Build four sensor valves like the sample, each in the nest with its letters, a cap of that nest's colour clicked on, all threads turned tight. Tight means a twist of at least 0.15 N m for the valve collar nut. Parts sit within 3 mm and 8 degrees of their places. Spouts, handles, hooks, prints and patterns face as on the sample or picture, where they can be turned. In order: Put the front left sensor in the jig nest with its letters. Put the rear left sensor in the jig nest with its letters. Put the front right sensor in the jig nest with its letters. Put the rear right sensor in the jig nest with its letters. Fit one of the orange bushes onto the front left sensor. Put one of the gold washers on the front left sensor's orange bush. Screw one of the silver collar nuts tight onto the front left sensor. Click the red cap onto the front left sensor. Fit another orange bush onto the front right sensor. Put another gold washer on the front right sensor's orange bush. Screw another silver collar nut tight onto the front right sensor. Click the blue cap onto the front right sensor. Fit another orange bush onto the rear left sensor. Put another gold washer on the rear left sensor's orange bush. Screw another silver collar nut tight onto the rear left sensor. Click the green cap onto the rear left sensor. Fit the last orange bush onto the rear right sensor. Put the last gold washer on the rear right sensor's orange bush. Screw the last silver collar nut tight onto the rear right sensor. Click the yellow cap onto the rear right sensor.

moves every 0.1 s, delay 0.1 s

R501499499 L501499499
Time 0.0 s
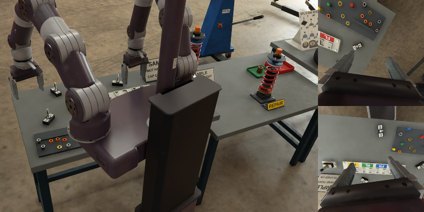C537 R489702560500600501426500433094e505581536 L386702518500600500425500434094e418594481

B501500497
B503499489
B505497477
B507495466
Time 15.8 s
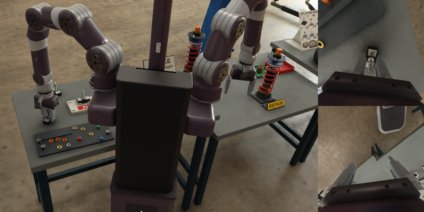C537 R607702546501600500400501507094e588580527 L394753540500600500404500527030e402626535

L502466500500502500500
L505455503500504500500e519459496
L516455511500506499500e527460502
L527465520500508499500
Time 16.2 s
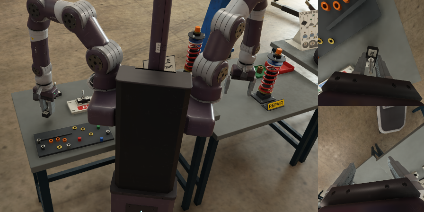C537 R606702546501600500400501507094e588580527 L394740541499600501404499529030e407614533

L536479529500510499500
L542491534500512499500
L544496535500513500500
L544497535500513500500
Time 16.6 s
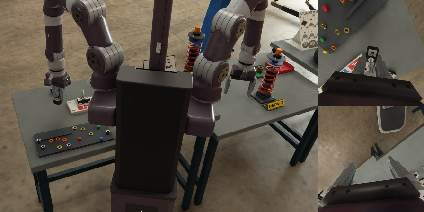C537 R607702545501600500400501507094e588580527 L409730551499600500410499543030e420604541

L544497535500513499500
L545497535500514499500
L545498535501514499500
L545497536501513499500
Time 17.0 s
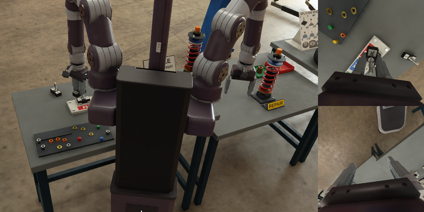C537 R607702546501600500400501507094e588580527 L428729566499600500420500560030e435603553

L545497535500513499500
L545497536500513500500
L545497535501513499500
L544497535501513499500
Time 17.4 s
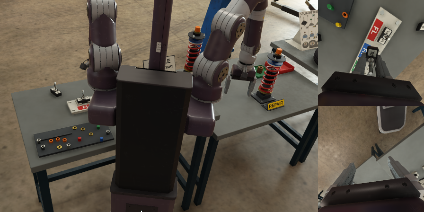C537 R607702546501600500400501507094e588580527 L448728581499600500433500574030e452604561

L544500535501513499500
L542505534501512499500
L534519527500510499500
L524532519500508499500
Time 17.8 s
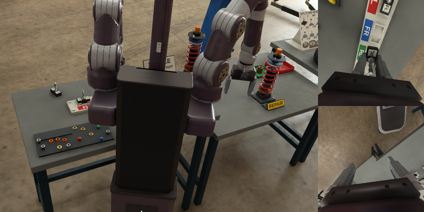C537 R607702546501600500400501507094e588580527 L467728595499600500447499585030e466607566

L512536510501505499500
L503533503501503499500
L500523499
L500513498
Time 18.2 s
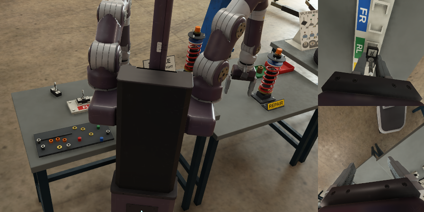C537 R607702546501600500400501507094e588580527 L473741600500600500454500589030e470621572

L500505499
hold
hold
hold
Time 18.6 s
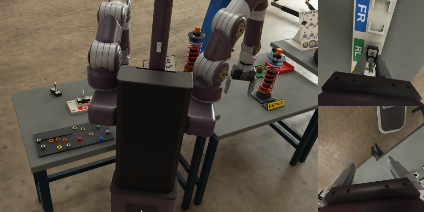C537 R607702546501600500400501507094e588580527 L473746600500600500455500589030e470624573

hold
hold
hold
L499499498
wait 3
L499500500
L499501500
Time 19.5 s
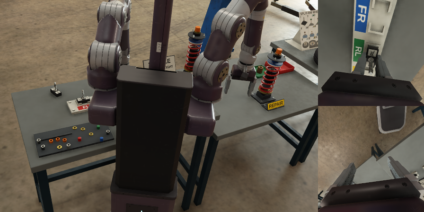C537 R607702546501600500400501507094e588580527 L473746600500600500455500589030e470624573

L499502499
L499503499
L500503499
L500503499
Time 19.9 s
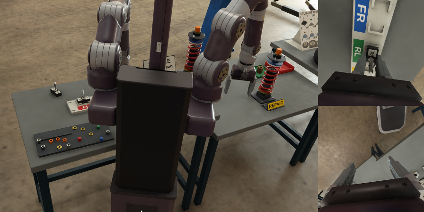C537 R607702546501600500400501507094e588580527 L473747600500600500455500589030e470625574

L500503499
hold
hold
L500500499
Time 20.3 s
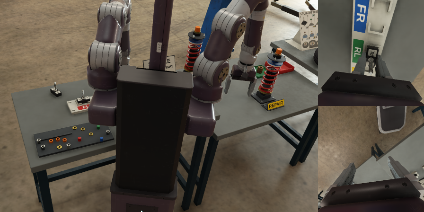C537 R607702545501600500400501507094e588580527 L473747600499600499455500589030e470626574

L500498499
L500496499501500500500
L499495499
L499496498
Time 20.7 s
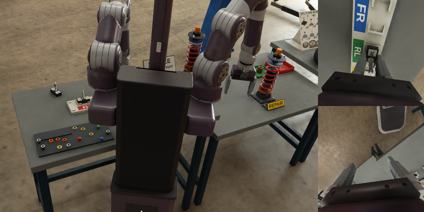C537 R607702546501600500400501507094e588580527 L473747600500600500455500589030e470625573

hold
hold
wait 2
L500500500
L500500500499500499500
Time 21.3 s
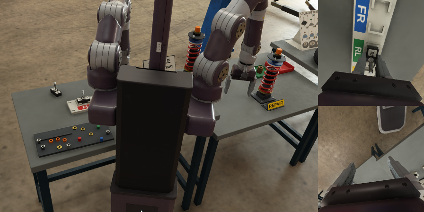C537 R607702546501600500400501507094e588580527 L473746600500600500455500589030e470624573

L500501499
L500503499
L500504499
L500504499
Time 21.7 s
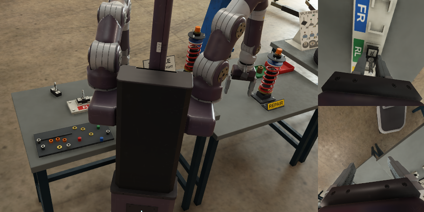C537 R607702546501600500400501507094e588580527 L473747600500600499455501589030e470625574

hold
hold
L499499499
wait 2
L499501499
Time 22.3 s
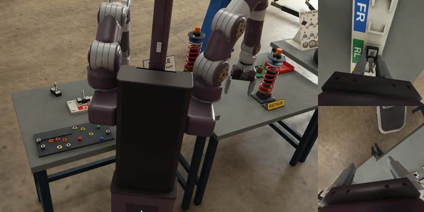C537 R607702546501600500400501507094e588580527 L473749600500600499455501589030e470626574

L499503499
L500503499
L500501499501500500514
hold
